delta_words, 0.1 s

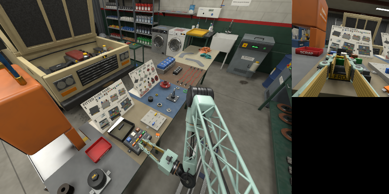R -20 807 394, -80 0 60, 60 0 80, 28. Camera 871, 0 67 75, 100 0 0

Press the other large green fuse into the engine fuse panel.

R up 1 near 1 tipaway 0 open 15
